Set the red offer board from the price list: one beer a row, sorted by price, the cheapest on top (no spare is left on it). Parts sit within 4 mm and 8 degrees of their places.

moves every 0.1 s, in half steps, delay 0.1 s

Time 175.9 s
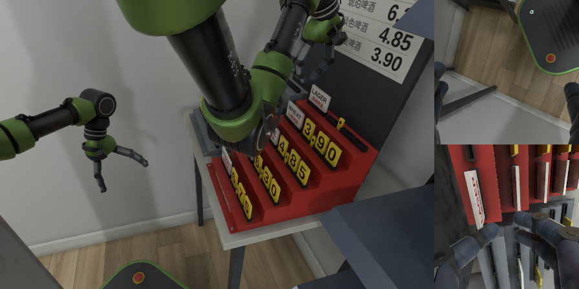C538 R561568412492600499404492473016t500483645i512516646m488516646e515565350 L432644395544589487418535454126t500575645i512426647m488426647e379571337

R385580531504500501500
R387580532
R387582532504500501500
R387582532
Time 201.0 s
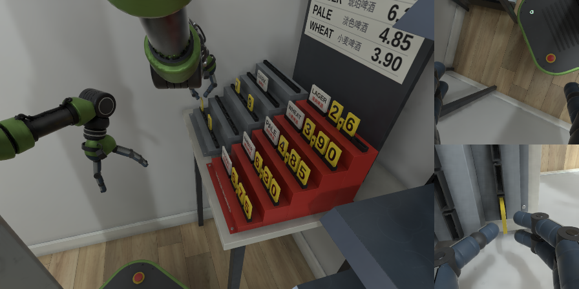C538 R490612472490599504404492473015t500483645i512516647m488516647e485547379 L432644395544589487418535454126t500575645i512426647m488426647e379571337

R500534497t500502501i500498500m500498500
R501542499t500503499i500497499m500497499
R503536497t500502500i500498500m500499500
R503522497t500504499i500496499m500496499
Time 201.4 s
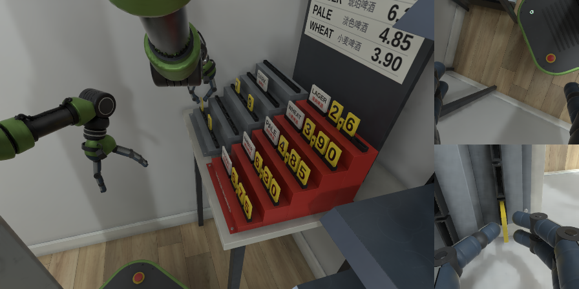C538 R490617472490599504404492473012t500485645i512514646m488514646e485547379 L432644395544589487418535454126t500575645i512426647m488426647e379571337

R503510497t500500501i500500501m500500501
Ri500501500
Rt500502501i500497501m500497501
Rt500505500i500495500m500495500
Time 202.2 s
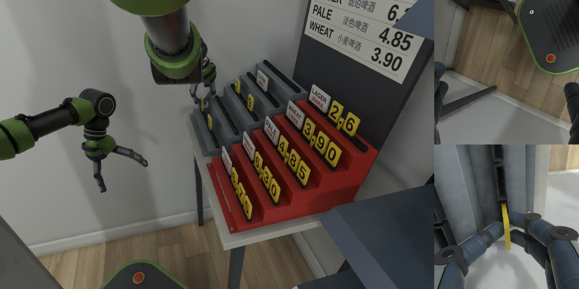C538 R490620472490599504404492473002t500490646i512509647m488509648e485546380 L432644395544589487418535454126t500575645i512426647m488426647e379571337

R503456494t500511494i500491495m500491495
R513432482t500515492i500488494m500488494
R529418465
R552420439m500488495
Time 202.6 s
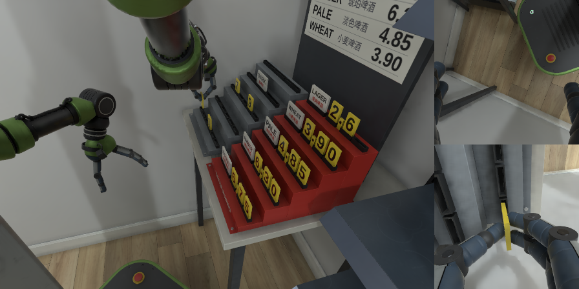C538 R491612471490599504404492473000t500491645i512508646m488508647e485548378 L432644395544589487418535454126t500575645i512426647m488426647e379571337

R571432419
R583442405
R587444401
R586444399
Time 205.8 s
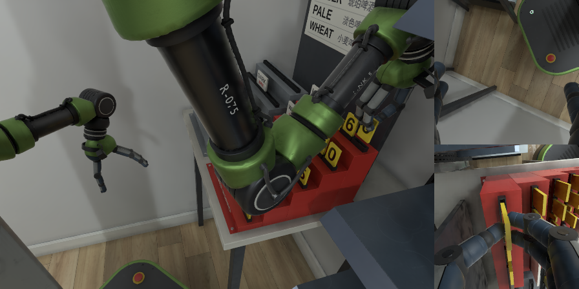C538 R586573366488599504404490473000t500492645i512508646m488508647e520572326 L432644395544589487418535454126t500575645i512426647m488426647e379571337

hold
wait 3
R497498500
R496498502
hold
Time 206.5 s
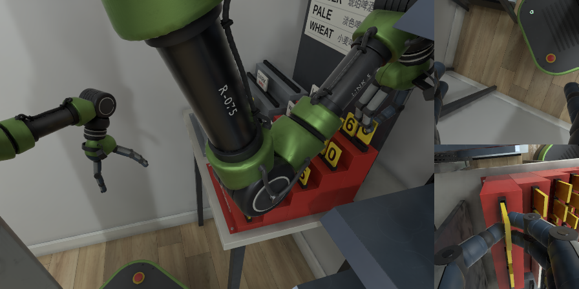C538 R586573366488599504404490473000t500492645i512508646m488508647e519572326 L432644395544589487418535454126t500575645i512426647m488426647e379571337

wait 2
R497498497
R497502497499498501500
R500506497497498503500
R500512497
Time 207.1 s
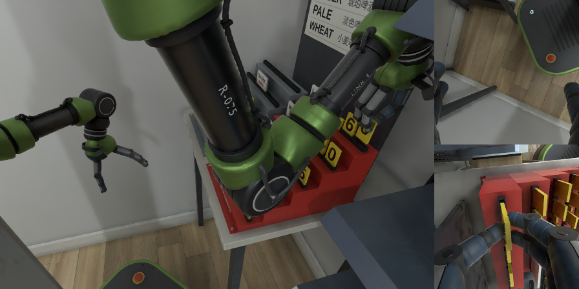C538 R586573366488599504404490473000t500492645i512508646m488508647e519572326 L432644395544589487418535454126t500575645i512426647m488426647e379571337

R500514497t500512494i500488494m500487494
R497514497
R499512499
R497512500
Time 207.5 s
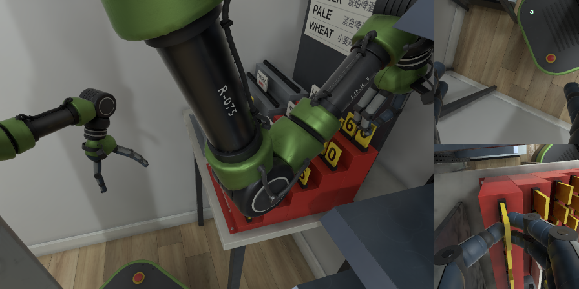C538 R586576366487599503405488472000t500491645i512508646m488508646e518573325 L432644395544589487418535454126t500575645i512426647m488426647e379571337

R499512499
hold
hold
R499500499
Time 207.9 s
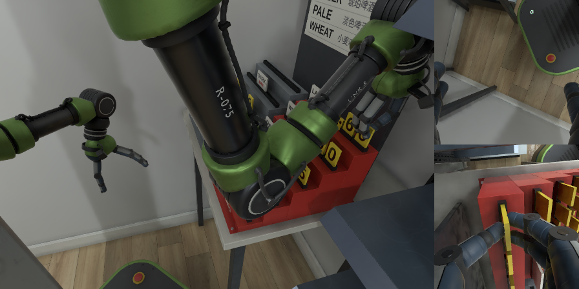C538 R586578366487599503405488472000t500491645i512508646m488508646e518573325 L432644395544589487418535454126t500575645i512426647m488426647e379571337

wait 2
Rt500509497i500493497m500492497
Rt500502499i500498499m500498499
Rt500499500i500501500m500501500
Rt500498500i500502500m500502500
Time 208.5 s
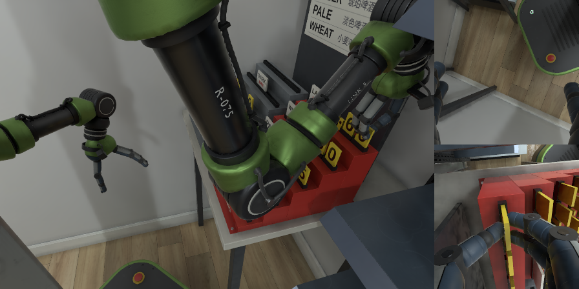C538 R586578366487599503405488472001t500491645i512508646m488508647e518573325 L432644395544589487418535454126t500575645i512426647m488426647e379571337

Rt500497500i500503500m500503500
Rt500497500i500503500m500503500
hold
Ri500502500m500503500
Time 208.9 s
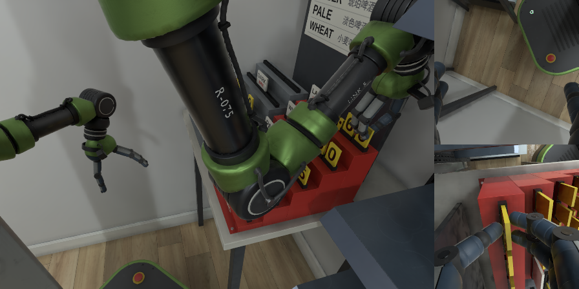C538 R586578366487599503405488472007t500487645i512512646m488511647e518573325 L432644395544589487418535454126t500575645i512426647m488426647e379571337

R497492497t500497500i500504500m500504500
R497474497t500497500
R490454502t500494500i500506500m500506500
R474436514501500496500t500487500i500513500m500513500
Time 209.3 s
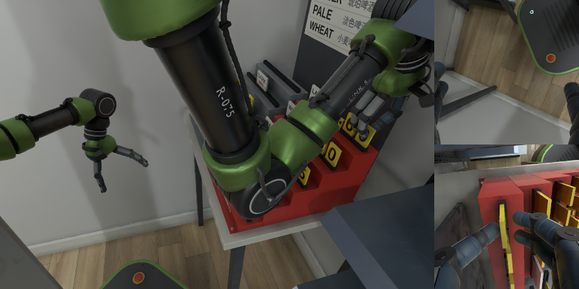C538 R586576366487599503405488472014t500484645i512515646m488515647e518573325 L432644395544589487418535454126t500575645i512426647m488426647e379571337

R452436526502500491500t500485500i500515500m500515500
R426456540504500487500
R406480550503502484500i500506500
R395496556505502483500
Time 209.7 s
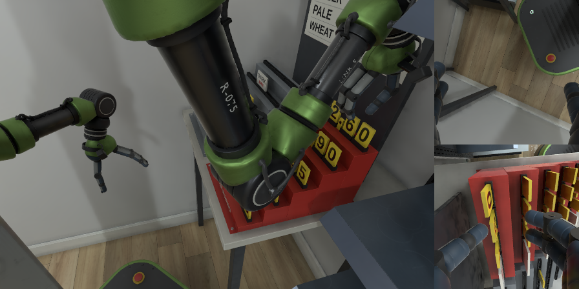C538 R576567372494600504404495472044t500469645i512530647m488530647e516573328 L432644395544589487418534454126t500575645i512426647m488426647e379571337

R394502558506502481500
R394506558506500481500
R395506556505500483500
R395506556505500483500
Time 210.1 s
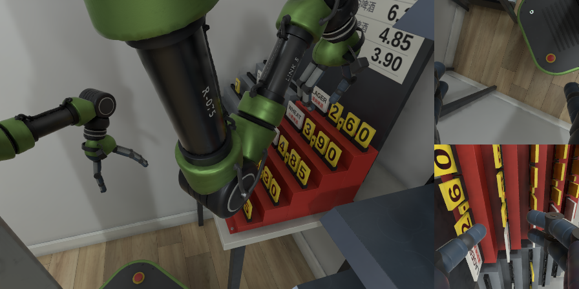C538 R561568380504600507404505473045t500468645i512530647m488531647e506576327 L432644395544589487418535454126t500575645i512426647m488426647e379571337

R395506556505502483500
R395508556506502481500
R397506555508500483500
R403506553506500484500
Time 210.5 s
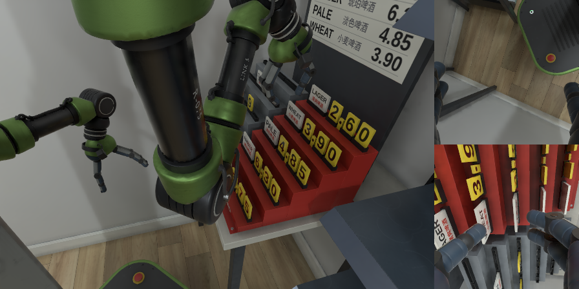C538 R543569390514598510405517474045t500468645i512530647m488531647e497577324 L432644395544589487418535454126t500575645i512426647m488426647e379571337

R413506548505500486500
R431504537504500490500
R449502527504500493500
R471500514
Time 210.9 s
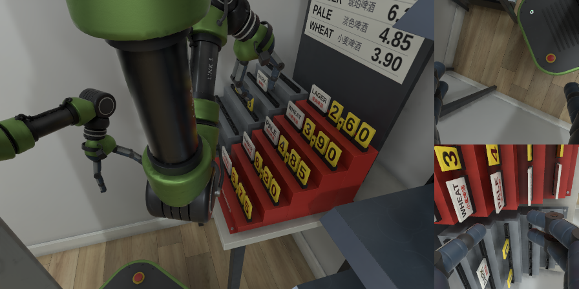C538 R530570398523597512406525475045t500468645i512530647m488531647e492578323 L432644395544589487418535454126t500575645i512426647m488426647e379571337

R486500506501500499500
hold
hold
hold
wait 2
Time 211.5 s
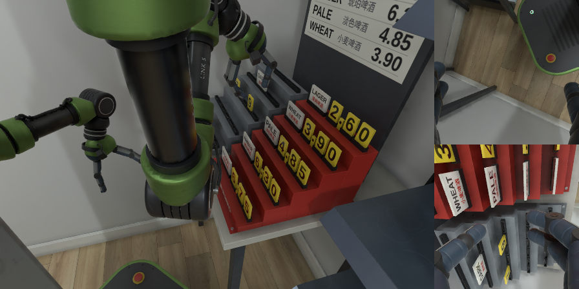C538 R527570400524596513407526475045t500468645i512530647m488531647e491578323 L432644395544589487418535454126t500575645i512426647m488426647e379571337

R501500496
hold
hold
R501500499
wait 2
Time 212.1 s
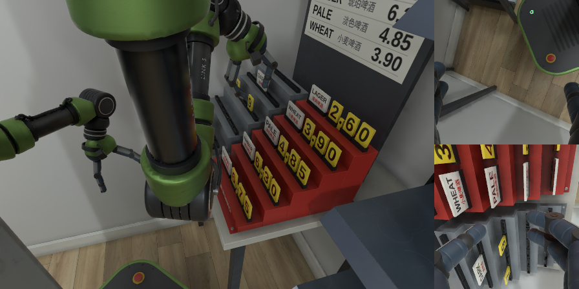C538 R527570399524596513407526475045t500468645i512530647m488531647e491578323 L432644395544589487418535454126t500575645i512426647m488426647e379571337

hold
hold
hold
hold
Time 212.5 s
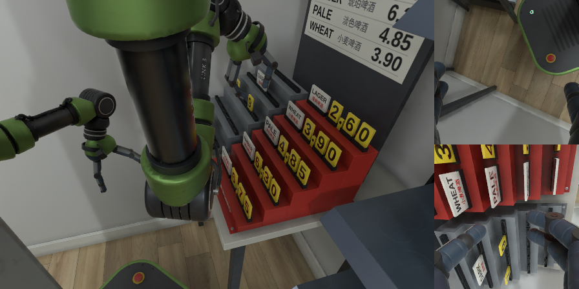C538 R527570399524596513407526475045t500468645i512530647m488531647e491578323 L432644395544589487418535454126t500575645i512426647m488426647e379571337

hold
hold
hold
hold
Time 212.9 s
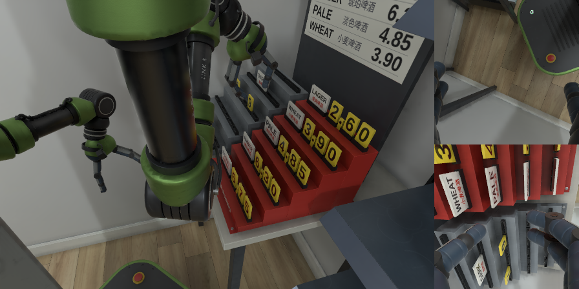C538 R527570399524596513407526475045t500468645i512530647m488531647e491578323 L432644395544589487418535454126t500575645i512426647m488426647e379571337

done
